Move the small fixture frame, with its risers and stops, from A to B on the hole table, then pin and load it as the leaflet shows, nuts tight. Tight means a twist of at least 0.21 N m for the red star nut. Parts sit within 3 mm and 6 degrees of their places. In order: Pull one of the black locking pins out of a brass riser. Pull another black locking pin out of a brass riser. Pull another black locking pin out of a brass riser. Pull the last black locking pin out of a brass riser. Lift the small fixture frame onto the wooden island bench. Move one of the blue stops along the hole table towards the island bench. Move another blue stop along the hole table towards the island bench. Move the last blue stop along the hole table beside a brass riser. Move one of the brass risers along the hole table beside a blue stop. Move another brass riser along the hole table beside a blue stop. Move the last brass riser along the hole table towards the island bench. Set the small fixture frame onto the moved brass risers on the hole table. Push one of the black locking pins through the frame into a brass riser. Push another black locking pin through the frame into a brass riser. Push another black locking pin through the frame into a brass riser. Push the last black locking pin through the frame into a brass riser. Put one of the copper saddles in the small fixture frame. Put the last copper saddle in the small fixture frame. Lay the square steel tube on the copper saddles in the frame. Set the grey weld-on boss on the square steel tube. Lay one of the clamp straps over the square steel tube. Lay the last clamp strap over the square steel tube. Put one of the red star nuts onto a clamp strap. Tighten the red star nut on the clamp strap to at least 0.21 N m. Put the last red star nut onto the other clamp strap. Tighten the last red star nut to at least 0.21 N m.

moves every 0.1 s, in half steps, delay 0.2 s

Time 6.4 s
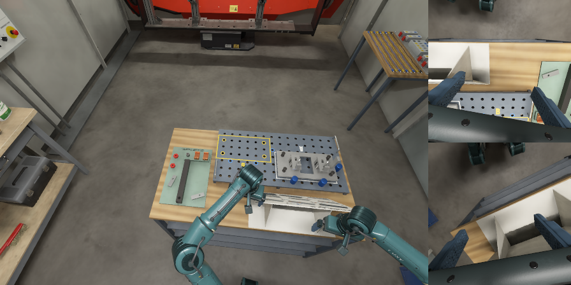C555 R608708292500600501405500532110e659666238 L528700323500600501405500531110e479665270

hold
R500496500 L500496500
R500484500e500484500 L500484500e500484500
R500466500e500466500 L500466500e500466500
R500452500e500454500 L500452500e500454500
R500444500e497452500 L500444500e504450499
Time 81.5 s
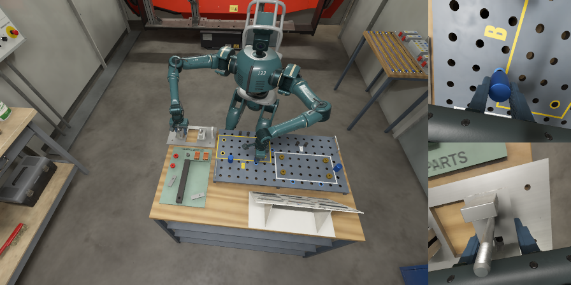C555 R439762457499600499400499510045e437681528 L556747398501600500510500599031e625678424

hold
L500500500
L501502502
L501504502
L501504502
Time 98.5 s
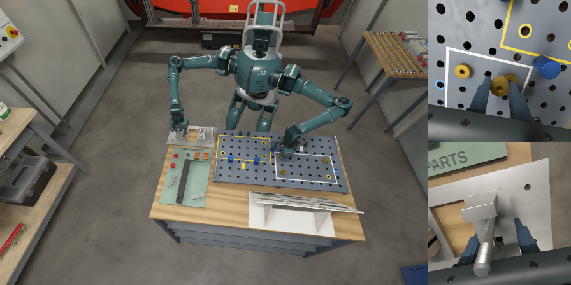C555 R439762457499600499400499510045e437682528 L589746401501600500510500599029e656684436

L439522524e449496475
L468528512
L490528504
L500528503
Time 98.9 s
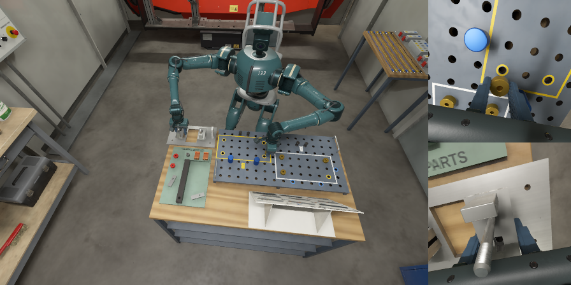C555 R439762457499600499400499510045e437681528 L571749409501600500510500599029e643683429

L500516500
hold
hold
hold
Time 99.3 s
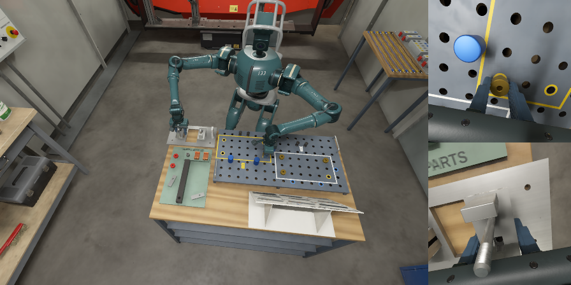C555 R439762457499600499400499510045e437681528 L570754409500600500510500599029e641685428

L501502502
L501504502
L501506502
L501504502
L501504502
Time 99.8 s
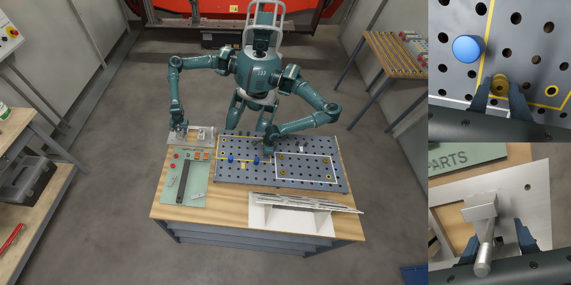C555 R439762457499600499400499510045e437681528 L570755409500600500510500599029e641685428

L500504500
hold
hold
hold
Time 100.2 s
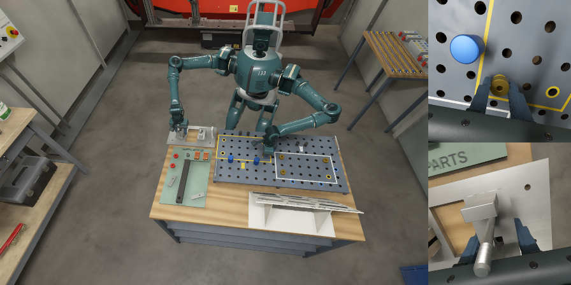C555 R439762457499600499400499510045e437681528 L570756409500600500510500599029e641685428

L501510502
L501518502
L503516500
L502506499
hold
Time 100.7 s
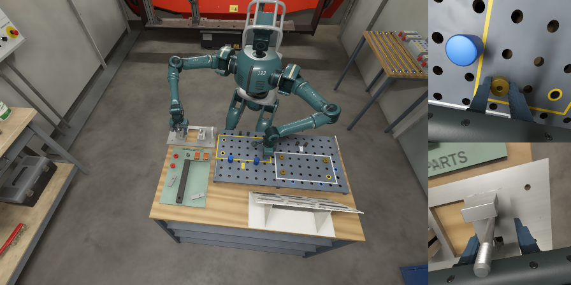C555 R439762457499600499400499510045e437681528 L570758409500600500510500599029e641686428

hold
L500504500500500500511
hold
hold
hold
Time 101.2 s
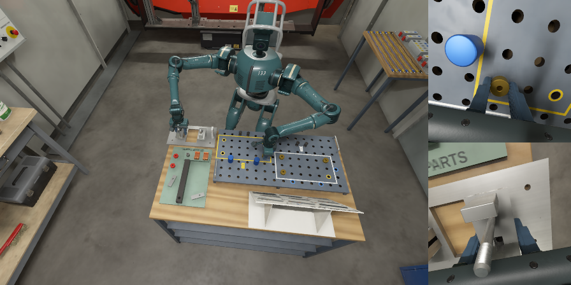C555 R439762457499600499400499510045e437682528 L570758409500600500510500599031e641687427

L503486500
L503462500
L516440500
L537426497
